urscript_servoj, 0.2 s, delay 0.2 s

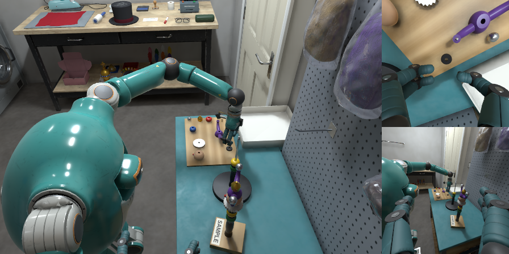R joints 15 45 61 127 -43 89 -120, 267 -306 410, 32 95 -7, 94 -31 13, 126, tips 0 -75 146, 12 74 147, -12 74 147. L joints 85 67 -78 80 -87 76 87, 551 330 75, 1 -1 -100, 57 82 -1, 38, tips 0 28 129, 12 -27 131, -12 -27 131. Torso joints 456. Base. Camera 323 -564 934, 4 76 -65, 100 -6 -1
servoj([0.2675, 0.7936, 1.0729, 2.2128, -0.7453, 1.5581, -2.0955]) # right
rq_move(0) # right
set_thumb([0.000, -0.075, 0.146]) # right
set_index([0.012, 0.074, 0.147]) # right
set_middle([-0.012, 0.074, 0.147]) # right
servoj([1.4903, 1.1722, -1.3628, 1.3989, -1.5137, 1.3203, 1.5153]) # left
rq_move(178) # left
set_thumb([0.000, 0.028, 0.129]) # left
set_index([0.012, -0.027, 0.131]) # left
set_middle([-0.012, -0.027, 0.131]) # left
set_torso([0.456])
set_base([0.000, 0.000, 0.0000])

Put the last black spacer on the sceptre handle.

servoj([1.4716, 1.1564, -1.3708, 1.3807, -1.5305, 1.3007, 1.5107]) # left
set_thumb([0.000, 0.028, 0.130]) # left
set_base([0.000, 0.000, -0.0003])
